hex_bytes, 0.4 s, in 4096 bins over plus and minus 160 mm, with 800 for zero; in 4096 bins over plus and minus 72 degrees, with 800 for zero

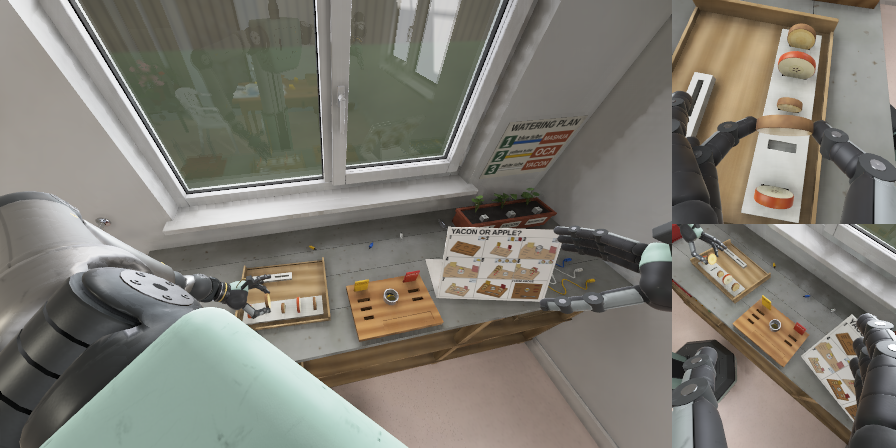R 398 341 216, -51 66 55, 59 -19 78, 126, tips 0 -75 145, 23 74 147, 0 74 147, -23 74 147. L -251 769 357, 66 73 17, 25 0 -97, 50, tips 0 35 145, 23 -87 140, 0 -32 146, -23 -89 140. Base. Head 31 46. Camera 1636, 0 72 69, 100 0 0

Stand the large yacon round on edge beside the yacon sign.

7FB8017FC8008008000008008008008008008008008008008008008009D87CE8EA9378036AABB28008008008008008008008158048007FB810800800800800800
